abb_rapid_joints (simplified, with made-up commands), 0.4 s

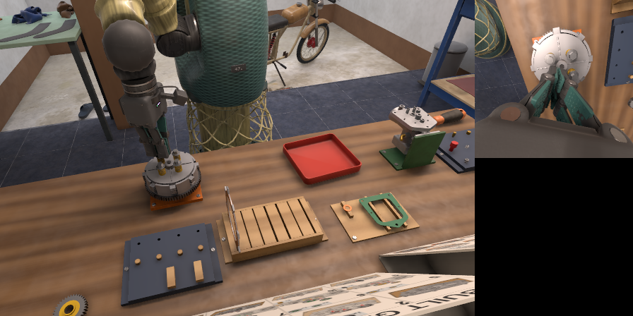R joints 157 14 -2 104 -15 -53 122, 706 -342 113, 0 0 -100, 87 -50 0, 1. Torso joints 456. Base. Camera 1266 -307 529, -73 19 -65, 29 96 -4
MoveAbsJ [157.1,14.1,-1.6,104.0,-15.3,-52.9,122.2], v10, fine, tool0;
g_MoveTo 1.4;
Set_torso [456.2];
Set_base [0.0,0.0,0.0];

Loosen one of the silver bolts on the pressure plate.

MoveAbsJ [157.1,15.5,-0.6,103.9,-17.3,-53.4,119.6], v20, fine, tool0;
g_MoveTo 0.0;
Set_base [0.2,0.0,0.0];
